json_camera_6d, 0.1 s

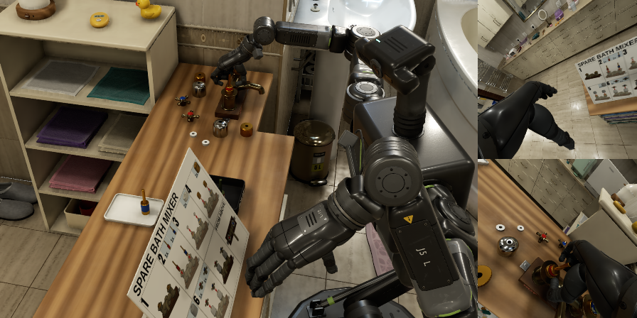R -31 -238 1762, -2 77 64, -100 -3 0, 23, tips 17 21 106, 16 73 108, 6 44 74, -10 41 65, -22 40 58. L 79 164 783, -2 77 64, 99 -9 14, 96, tips 15 12 123, 21 -106 124, 4 -106 125, -13 -107 122, -28 -104 102. Base. Camera 1838, 2 -77 -64
{"right": {"position": [-0.031, -0.238, 1.762], "rotation": [-0.024, 0.637, -0.771, -0.999, -0.033, 0.004], "gripper": 0.023, "thumb": [0.017, 0.021, 0.106], "index": [0.016, 0.073, 0.108], "middle": [0.006, 0.044, 0.074], "ring": [-0.010, 0.041, 0.065], "little": [-0.022, 0.040, 0.058]}, "left": {"position": [0.079, 0.164, 0.783], "rotation": [-0.164, -0.631, 0.758, 0.986, -0.087, 0.140], "gripper": 0.096, "thumb": [0.015, 0.012, 0.123], "index": [0.021, -0.106, 0.124], "middle": [0.004, -0.106, 0.125], "ring": [-0.013, -0.107, 0.122], "little": [-0.028, -0.104, 0.102]}, "base": [0.000, 0.000, 0.000]}

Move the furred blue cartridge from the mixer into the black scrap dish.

{"right": {"position": [-0.030, -0.263, 1.745], "rotation": [-0.024, 0.637, -0.771, -0.999, -0.032, 0.004], "gripper": 0.023, "thumb": [0.016, 0.021, 0.107], "index": [0.017, 0.074, 0.108], "middle": [0.006, 0.044, 0.074], "ring": [-0.010, 0.041, 0.065], "little": [-0.021, 0.040, 0.059]}, "left": {"position": [0.079, 0.164, 0.783], "rotation": [-0.164, -0.631, 0.758, 0.986, -0.087, 0.140], "gripper": 0.096, "thumb": [0.015, 0.012, 0.123], "index": [0.021, -0.106, 0.124], "middle": [0.004, -0.106, 0.125], "ring": [-0.013, -0.107, 0.122], "little": [-0.028, -0.104, 0.102]}, "base": [0.000, 0.000, 0.000]}
